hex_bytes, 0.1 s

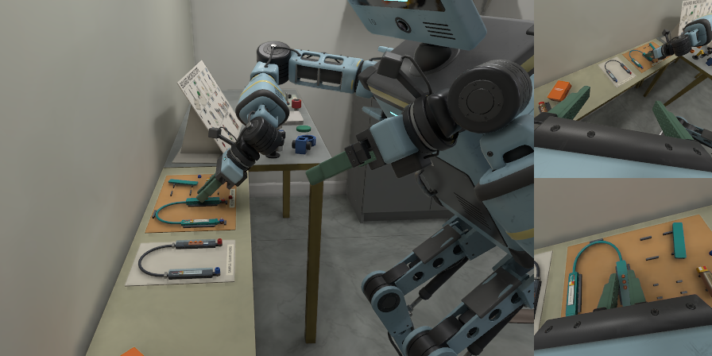R -161 475 974, -71 70 -4, -6 0 100, 18. L 102 235 565, -64 59 50, 66 10 74, 110. Base. Camera 504, 0 41 91, 100 1 0

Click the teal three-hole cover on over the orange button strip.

7EF7FF811800800800EE7800800800800800800000800800800
